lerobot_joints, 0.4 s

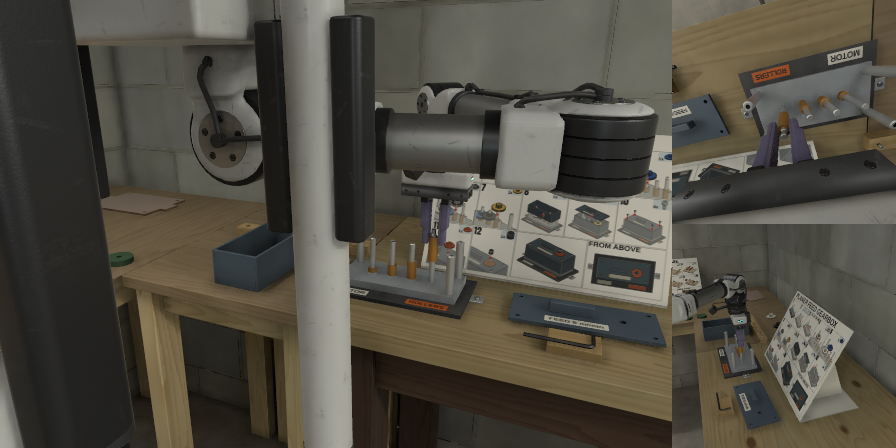R joints 89 90 -88 132 91 -92 42, 570 -140 106, 0 0 -100, -1 100 0, 16. Torso joints 638. Base. Camera -257 -343 399, 86 41 -31, 42 -91 -1
{"j1.pos": 89.0, "j2.pos": 89.6, "j3.pos": -87.8, "j4.pos": 131.7, "j5.pos": 91.2, "j6.pos": -91.8, "j7.pos": 42.4, "grip.pos": 14, "t1.pos": 637.6, "forward.pos": 0.0, "left.pos": 0.0, "turn_left.pos": 0.0}

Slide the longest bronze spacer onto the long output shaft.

{"j1.pos": 89.2, "j2.pos": 86.8, "j3.pos": -92.9, "j4.pos": 131.7, "j5.pos": 85.8, "j6.pos": -89.7, "j7.pos": 42.2, "grip.pos": 0, "t1.pos": 637.6, "forward.pos": -0.1, "left.pos": 0.0, "turn_left.pos": 0.0}
